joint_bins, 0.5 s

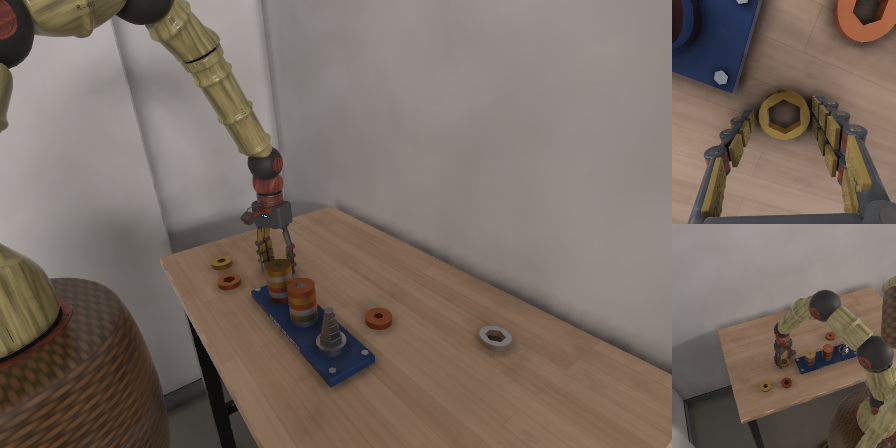R joints -5 29 36 86 0 28 -1, 598 56 23, 0 0 -100, -11 99 0, 66. Torso joints 327. Base. Camera 3 -643 533, 70 58 -41, 62 -79 -6

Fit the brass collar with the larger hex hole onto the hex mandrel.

129 121 127 132 128 132 127 78 128 128 128 128
